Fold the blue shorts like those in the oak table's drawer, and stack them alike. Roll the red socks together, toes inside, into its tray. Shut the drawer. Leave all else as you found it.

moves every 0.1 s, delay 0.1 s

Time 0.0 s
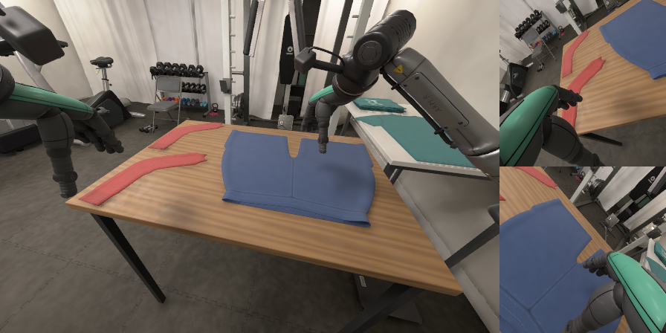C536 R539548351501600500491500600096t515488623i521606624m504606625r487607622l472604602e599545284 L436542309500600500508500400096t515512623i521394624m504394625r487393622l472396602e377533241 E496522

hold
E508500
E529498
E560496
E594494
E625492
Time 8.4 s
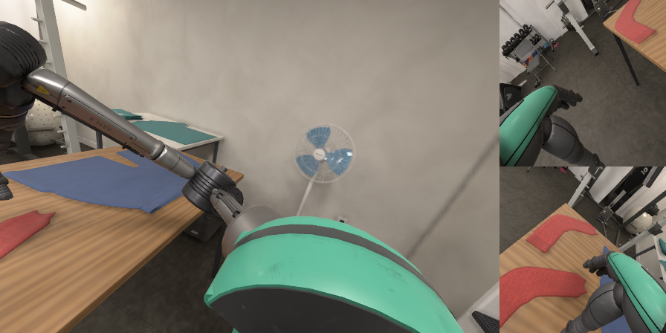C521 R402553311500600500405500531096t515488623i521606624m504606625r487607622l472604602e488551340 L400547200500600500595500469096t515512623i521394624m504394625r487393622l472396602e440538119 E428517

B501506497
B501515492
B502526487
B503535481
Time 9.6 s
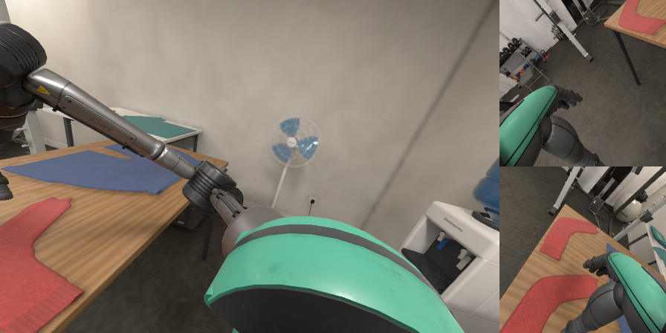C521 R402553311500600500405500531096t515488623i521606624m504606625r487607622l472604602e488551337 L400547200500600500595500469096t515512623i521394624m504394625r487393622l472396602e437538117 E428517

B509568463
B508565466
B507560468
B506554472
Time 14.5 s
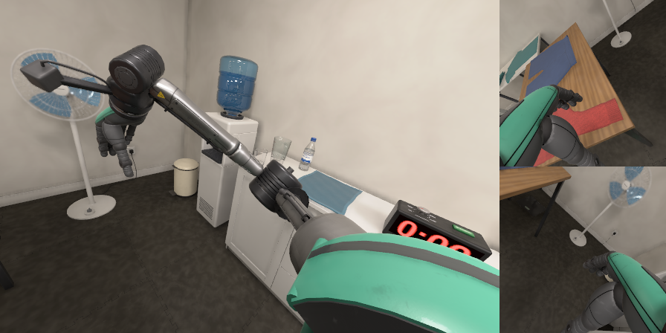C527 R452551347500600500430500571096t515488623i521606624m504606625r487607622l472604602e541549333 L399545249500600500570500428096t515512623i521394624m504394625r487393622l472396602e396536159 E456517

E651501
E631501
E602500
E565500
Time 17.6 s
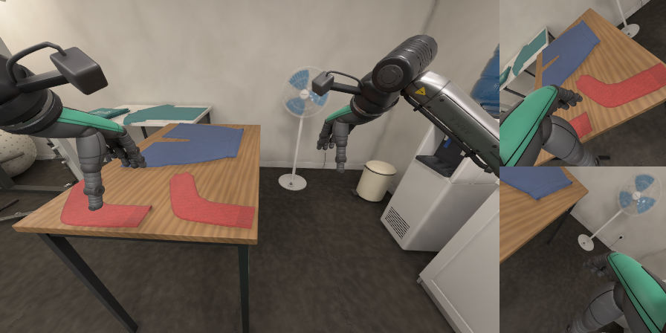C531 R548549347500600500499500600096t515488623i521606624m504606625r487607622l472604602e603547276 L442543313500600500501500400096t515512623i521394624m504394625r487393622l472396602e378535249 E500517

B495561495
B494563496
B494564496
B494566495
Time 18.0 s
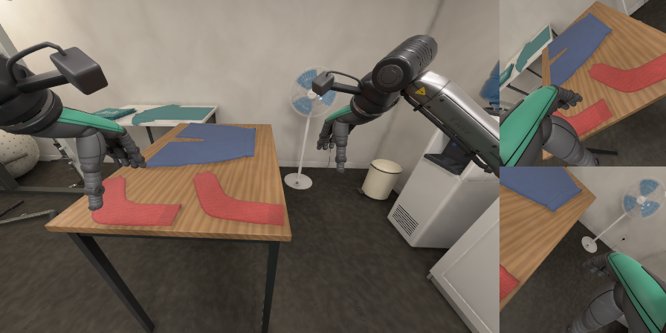C531 R548549347500600500499500600096t515488623i521606624m504606625r487607622l472604602e599547275 L442543313500600500501500400096t515512623i521394624m504394625r487393622l472396602e375535249 E500517

B494567495
B494568495
B494569495
B494570494
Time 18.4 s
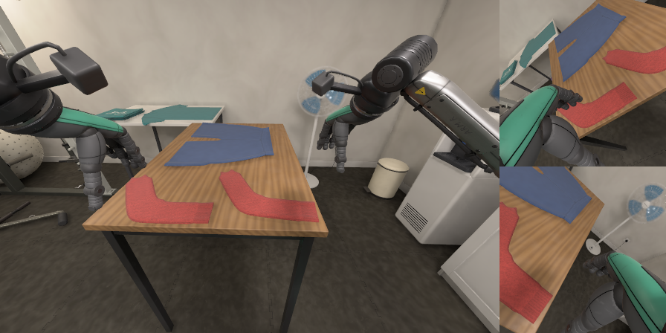C531 R548549347500600500499500600096t515488623i521606624m504606625r487607622l472604602e599547275 L442543313500600500501500400096t515512623i521394624m504394625r487393622l472396602e375535250 E500517

B494571495
B494571495
B494571495
B494571494
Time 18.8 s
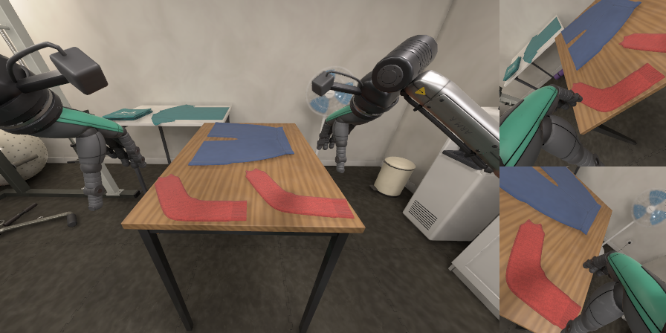C531 R548549347501600500499500600096t515488623i521606624m504606625r487607622l472604602e603547276 L442543313500600500501500400096t515512623i521394624m504394625r487393622l472396602e378535250 E500517

B494571495
B494571495
B494571495
B494570495
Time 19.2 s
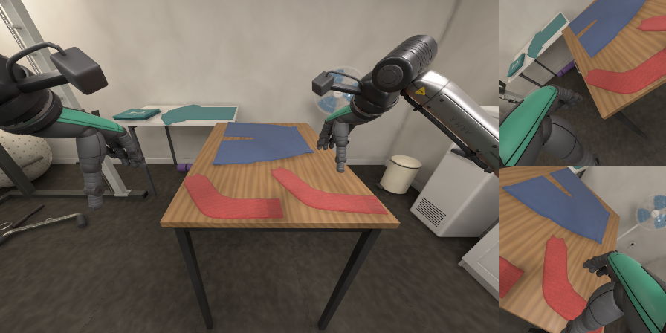C531 R548549347500600500499500600096t515488623i521606624m504606625r487607622l472604602e599547275 L442543313500600500501500400096t515512623i521394624m504394625r487393622l472396602e375535250 E500517

B494569495
B494567495
B494566495
B494565495
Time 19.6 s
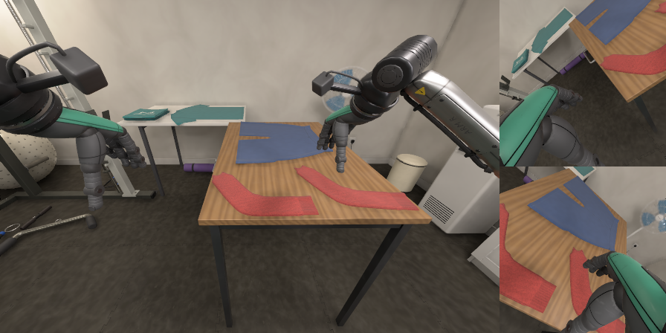C531 R548549347501600500499500600096t515488623i521606624m504606625r487607622l472604602e600547275 L442543313500600500501500400096t515512623i521394624m504394625r487393622l472396602e375535249 E500517

B495564495
B495562495
B495560496
B495557496
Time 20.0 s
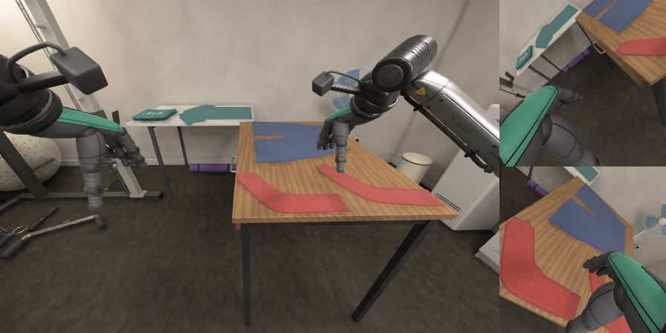C531 R548549347501600500499500600096t515488623i521606624m504606625r487607622l472604602e603547276 L442543313500600500501500400096t515512623i521394624m504394625r487393622l472396602e379535249 E500517

B495555496
B495553496
B495551496
B496548497
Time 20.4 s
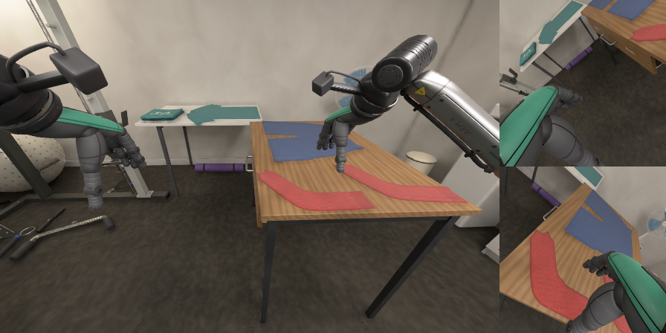C531 R548549347501600500499500600096t515488623i521606624m504606625r487607622l472604602e600547275 L442543313500600500501500400096t515512623i521394624m504394625r487393622l472396602e376535250 E500517

B496545497
B496543497
B496540497
B497536497
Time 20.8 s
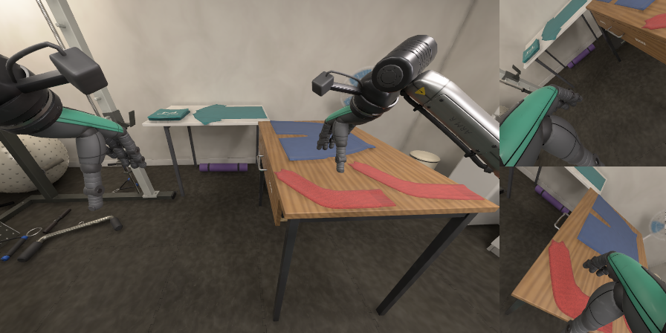C531 R548549347501600500499500600096t515488623i521606624m504606625r487607622l472604602e601547275 L442543313500600500501500400096t515512623i521394624m504394625r487393622l472396602e376535249 E500517

B497533498
B498530498
B498527498
B498523498
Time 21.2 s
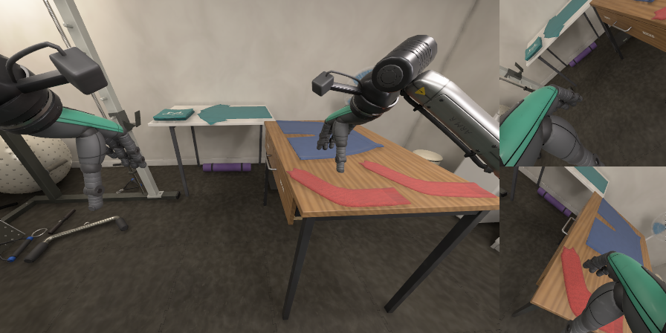C531 R548549347501600500499500600096t515488623i521606624m504606625r487607622l472604602e602547276 L442543313500600500501500400096t515512623i521394624m504394625r487393622l472396602e377535250 E500517

B498520498
B498516499
B499512499
B499509500
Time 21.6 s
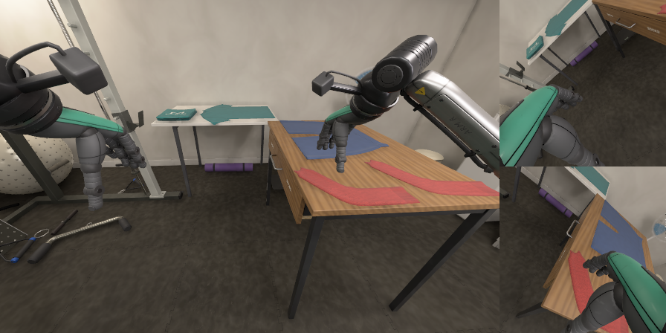C531 R548549347501600500499500600096t515488623i521606624m504606625r487607622l472604602e603547276 L442543313500600500501500400096t515512623i521394624m504394625r487393622l472396602e378535250 E500517

B500506499
hold
hold
hold
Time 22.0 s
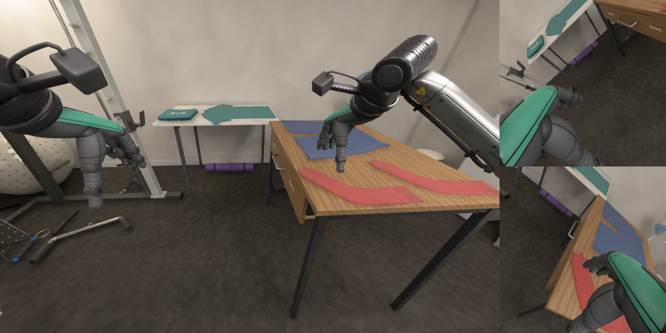C531 R548549347501600500499500600096t515488623i521606624m504606625r487607622l472604602e603547276 L442543313500600500501500400096t515512623i521394624m504394625r487393622l472396602e379535250 E500517

hold
B503502500
B508505500
B514509500
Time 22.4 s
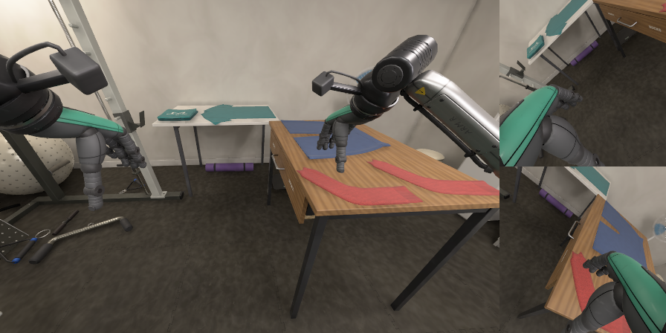C531 R548549348500600500499500600096t515488623i521606624m504606625r487607622l472604602e602547277 L442543314500600500501500400096t515512623i521394624m504394625r487393622l472396602e378535251 E500517

B518512500
B523514501
B527517501
B531519501
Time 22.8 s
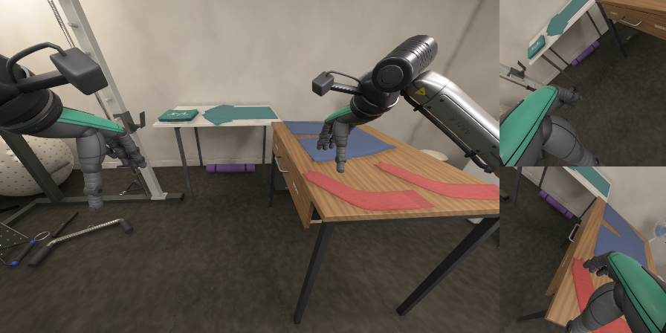C531 R548549348500600500499500600096t515488623i521606624m504606625r487607622l472604602e602547277 L442543313500600500501500400096t515512623i521394624m504394625r487393622l472396602e377535251 E500517

B534522500
B537523501
B539525501
B541525501
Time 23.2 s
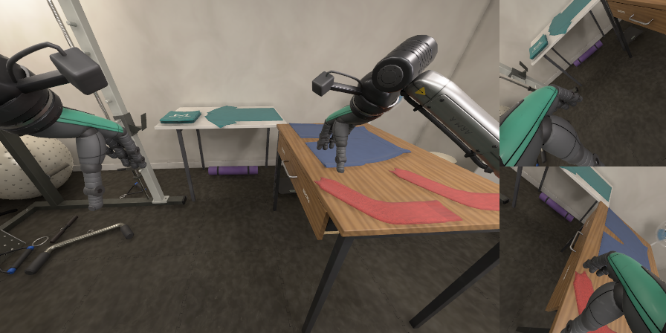C531 R548549347500600500499500600096t515488623i521606624m504606625r487607622l472604602e603547276 L442543313500600500501500400096t515512623i521394624m504394625r487393622l472396602e378535250 E500517

B542526501
B542526501
B542526501
B541526501
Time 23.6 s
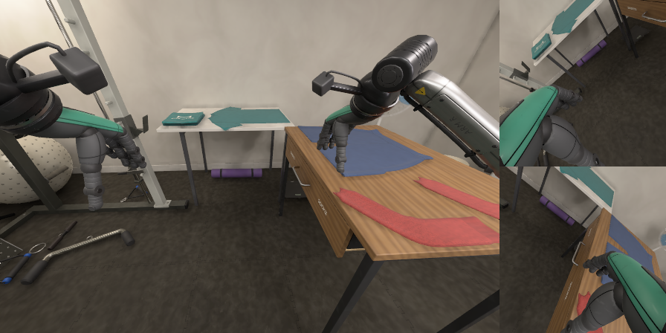C531 R548549347501600500499500600096t515488623i521606624m504606625r487607622l472604602e601547278 L442543313500600500501500400096t515512623i521394624m504394625r487393622l472396602e377535252 E500517

B539525501
B537523501
B534521501
B530519501
